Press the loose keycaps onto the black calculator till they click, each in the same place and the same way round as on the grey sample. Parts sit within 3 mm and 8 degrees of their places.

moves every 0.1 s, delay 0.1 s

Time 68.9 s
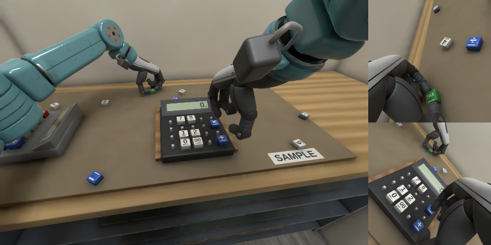C540 R525544302502600494464506593021t516522606i517572608m506544574e605503270 L470566374500600500425500434009t518472607i518439608m506456574e426530295 E500540

R555500509501488500500 Lt499499498i500502498m500500499
R555500509501488500500 Lt500497498i501504498m500500497
R555501509501488500500
R555500510502488500500 Lt500496499i501505498m500500497
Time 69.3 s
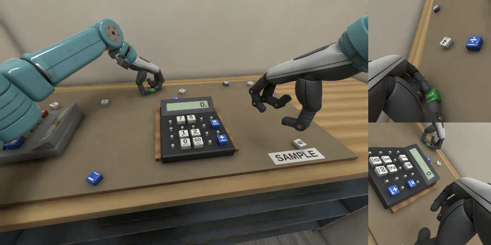C540 R548543305502600496448504585021t516522606i517572608m506544574e623516256 L469566374500600500425500434008t518470606i518439608m507456572e425530294 E500540

R555500510502488500500 L500498499500499500500m500500497
R555500509501488500500e517519472 L502491494500497500500m500500497e490491496
R554501509501488500500 L504482486500495500500m500500497
R550500508501489501500 L508472473500490500500
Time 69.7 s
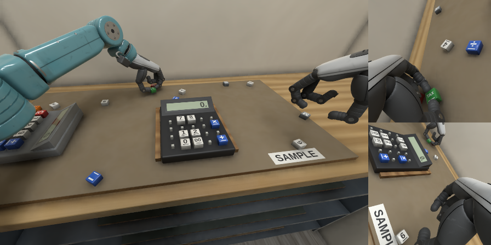C540 R571543310501600499434501575021t516522606i517572608m506544574e630526244 L470562371500600500428500431007t518470606i518438608m507456568e421527293 E500540

R545501508501490500500 L512467462500485500500m500500497
R533500506501493500500 L515471453500481500500
R521500503500496500500 L517479447499479499500m500500497e476473481
R510500502500498499500 L517489445499479499500e484473483
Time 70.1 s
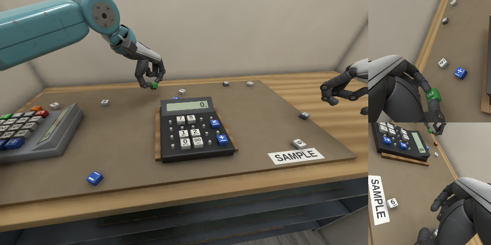C540 R586543312499600500426500567021t516522606i517572608m506544574e632529241 L476550353500600501448501415007t518469606i518438608m507456565e409516286 E500540

R504500501 L518497444499479500500
L519500444499479500500m500499499
L519500444499479499500
L519500445499478499500e516475494
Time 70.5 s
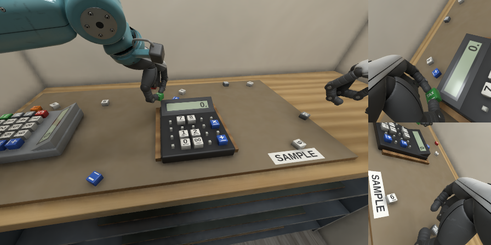C540 R587543312500600500426500567021t516522606i517572608m506544574e632529241 L484549329500600501476501403008t518469606i518438608m507455563e408507281 E500540

L518500445499478500500e524473495
L517501448499480501500e527475496
L516502453499482500500e530478496
L512504465499486500500
